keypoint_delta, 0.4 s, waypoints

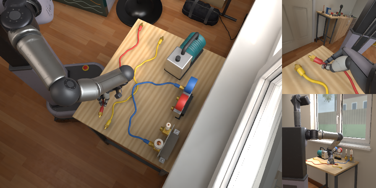R -194 1040 336, -9 84 -53, -97 5 25, 0, tips 12 30 106, 13 47 106, 6 37 57, -8 34 51. Base. Camera 1101, -2 94 34, 100 2 0

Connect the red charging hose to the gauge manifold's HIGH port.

R529460488544500506543500493t503527488i505473487m500500497r500501497 B500500500
